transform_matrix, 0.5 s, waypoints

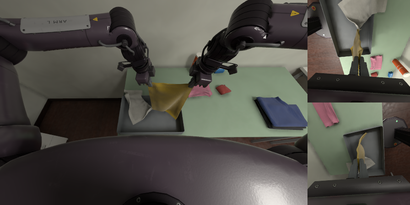R 429 -182 453, 13 11 -99, -99 13 -11, 4. L 456 17 425, 8 -24 -97, 99 -12 11, 3. Base. Head 0 62. Camera 122 -2 851, 47 0 -89, 0 -100 0
right matrix: -0.114 -0.985 0.125 0.429 -0.986 0.128 0.108 -0.182 -0.122 -0.111 -0.986 0.453; gripper: 0.004
left matrix: 0.146 0.986 0.077 0.456 0.964 -0.124 -0.237 0.017 -0.225 0.108 -0.968 0.425; gripper: 0.003
base: 0.000 0.000 0.000
head: 0.001 1.082

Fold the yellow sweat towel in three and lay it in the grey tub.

right matrix: -0.059 -0.980 0.192 0.454 -0.996 0.070 0.049 -0.175 -0.062 -0.188 -0.980 0.523; gripper: 0.006
left matrix: 0.117 0.981 0.153 0.468 0.952 -0.067 -0.297 0.015 -0.281 0.181 -0.942 0.465; gripper: 0.000
base: 0.001 0.000 0.000
